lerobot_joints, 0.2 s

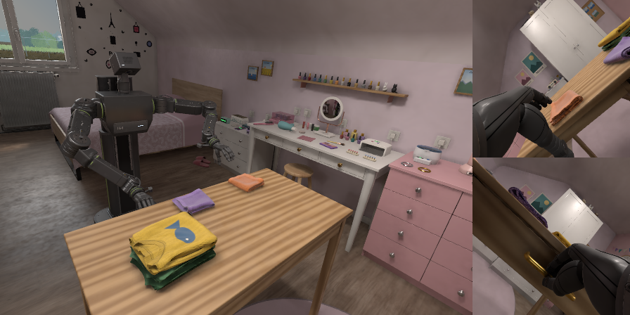R joints 73 26 -117 74 -24 -56 129, 698 -139 731, 70 0 -71, 71 1 70, 2, tips 13 33 104, 18 48 105, 4 48 105, -10 50 102, -23 46 92. L joints 88 63 -108 105 -1 -41 98, 639 297 860, 57 0 -82, -82 0 -57, 81, tips 12 9 104, 18 -85 106, 3 -87 106, -11 -88 102, -24 -87 87. Torso joints 604. Base. Camera 1575 -503 1387, -67 64 -37, 66 75 8
{"right_j1.pos": 73.4, "right_j2.pos": 26.1, "right_j3.pos": -117.3, "right_j4.pos": 73.8, "right_j5.pos": -23.9, "right_j6.pos": -56.2, "right_j7.pos": 129.0, "right_grip.pos": 3, "right_thumb_x.pos": 12.9, "right_thumb_y.pos": 33.3, "right_thumb_z.pos": 103.7, "right_index_x.pos": 17.7, "right_index_y.pos": 47.7, "right_index_z.pos": 105.4, "right_middle_x.pos": 4.0, "right_middle_y.pos": 48.4, "right_middle_z.pos": 105.3, "right_ring_x.pos": -10.5, "right_ring_y.pos": 49.9, "right_ring_z.pos": 102.1, "right_little_x.pos": -23.2, "right_little_y.pos": 45.8, "right_little_z.pos": 91.9, "left_j1.pos": 87.8, "left_j2.pos": 63.5, "left_j3.pos": -107.6, "left_j4.pos": 104.8, "left_j5.pos": -0.5, "left_j6.pos": -40.6, "left_j7.pos": 98.0, "left_grip.pos": 100, "left_thumb_x.pos": 12.4, "left_thumb_y.pos": 8.9, "left_thumb_z.pos": 103.7, "left_index_x.pos": 17.5, "left_index_y.pos": -84.9, "left_index_z.pos": 105.6, "left_middle_x.pos": 3.3, "left_middle_y.pos": -87.3, "left_middle_z.pos": 105.6, "left_ring_x.pos": -10.5, "left_ring_y.pos": -88.2, "left_ring_z.pos": 102.2, "left_little_x.pos": -23.5, "left_little_y.pos": -86.6, "left_little_z.pos": 86.5, "t1.pos": 603.8, "forward.pos": 0.0, "left.pos": 0.0, "turn_left.pos": 0.0}

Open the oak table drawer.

{"right_j1.pos": 73.9, "right_j2.pos": 28.6, "right_j3.pos": -118.2, "right_j4.pos": 80.1, "right_j5.pos": -24.0, "right_j6.pos": -60.1, "right_j7.pos": 128.6, "right_grip.pos": 0, "right_thumb_x.pos": 16.6, "right_thumb_y.pos": 58.1, "right_thumb_z.pos": 90.7, "right_index_x.pos": 16.5, "right_index_y.pos": 32.2, "right_index_z.pos": 98.4, "right_middle_x.pos": 4.1, "right_middle_y.pos": 40.3, "right_middle_z.pos": 101.4, "right_ring_x.pos": -9.7, "right_ring_y.pos": 45.2, "right_ring_z.pos": 100.2, "right_little_x.pos": -22.2, "right_little_y.pos": 41.8, "right_little_z.pos": 90.9, "left_j1.pos": 87.9, "left_j2.pos": 63.7, "left_j3.pos": -107.6, "left_j4.pos": 105.2, "left_j5.pos": -0.5, "left_j6.pos": -40.8, "left_j7.pos": 97.9, "left_grip.pos": 100, "left_thumb_x.pos": 12.5, "left_thumb_y.pos": 8.0, "left_thumb_z.pos": 104.4, "left_index_x.pos": 17.6, "left_index_y.pos": -87.3, "left_index_z.pos": 104.7, "left_middle_x.pos": 3.4, "left_middle_y.pos": -87.4, "left_middle_z.pos": 105.6, "left_ring_x.pos": -10.5, "left_ring_y.pos": -88.4, "left_ring_z.pos": 102.2, "left_little_x.pos": -23.4, "left_little_y.pos": -85.9, "left_little_z.pos": 86.5, "t1.pos": 603.7, "forward.pos": 0.0, "left.pos": 0.0, "turn_left.pos": 0.0}
